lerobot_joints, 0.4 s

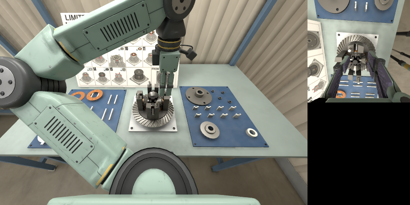R joints -62 113 54 119 51 107 16, 540 -41 189, 1 0 -100, -100 -5 -1, 48. Torso joints 589. Base. Head 0 50. Camera 233 0 458, 64 0 -77, 0 -100 0
{"j1.pos": -61.5, "j2.pos": 113.0, "j3.pos": 53.6, "j4.pos": 119.4, "j5.pos": 51.0, "j6.pos": 106.6, "j7.pos": 15.7, "grip.pos": 40, "t1.pos": 589.0, "forward.pos": 0.0, "left.pos": 0.0, "turn_left.pos": 0.0, "pan.pos": 0.0, "tilt.pos": 50.0}

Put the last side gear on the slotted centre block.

{"j1.pos": -46.8, "j2.pos": 116.6, "j3.pos": 55.6, "j4.pos": 123.6, "j5.pos": 48.5, "j6.pos": 99.9, "j7.pos": -19.9, "grip.pos": 53, "t1.pos": 589.4, "forward.pos": 0.0, "left.pos": 0.0, "turn_left.pos": 0.0, "pan.pos": 0.0, "tilt.pos": 50.0}
